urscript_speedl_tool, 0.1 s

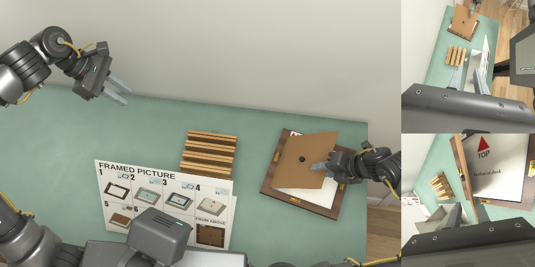R 253 1139 446, -59 77 25, 70 64 -30, 30. L -271 790 528, 56 82 -11, -19 0 -98, 26. Camera 1295, -9 88 46, 100 10 0

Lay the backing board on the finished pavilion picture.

speedl(in_tool([0.003, 0.146, 0.050, 0.00, 0.00, 0.00]), a=5) # right
rq_move(185) # right
speedl(in_tool([0.000, 0.000, 0.000, 0.00, 0.00, 0.00]), a=5) # left
rq_move(195) # left
